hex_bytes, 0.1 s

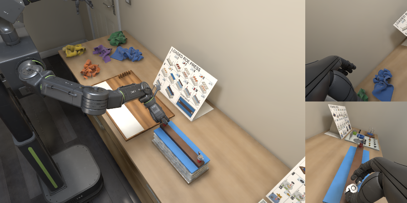R 67 900 761, 38 91 18, 43 0 -90, 25, tips 13 21 104, 20 58 106, 6 59 106, -8 33 55, -18 33 50. L -433 629 1448, 18 98 9, -87 20 -46, 81, tips 13 10 103, 18 -89 104, 3 -90 105, -11 -90 102, -24 -88 86. Base. Camera 1082, 0 71 70, 100 0 0

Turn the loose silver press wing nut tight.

834801799800800800B5F8008008008008008008008008008008008008008008008048017FE800800800000800800800800800800800800800800800800800800800800800800
